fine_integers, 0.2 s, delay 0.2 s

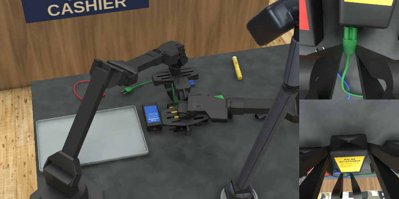R 319 108 845, 52 6 -85, -10 99 1, 50. L 455 107 841, 1 -1 -100, -10 99 -1, 17. Camera -804 311 1957, 75 -7 -66, -11 -99 -2
31944,10773,84546,-1280,25916,467,4966,45542,10709,84108,-1574,31311,-191,1705

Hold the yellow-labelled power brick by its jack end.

31926,10762,84550,-1277,25934,465,3966,45596,10897,84089,-1572,31139,-112,704
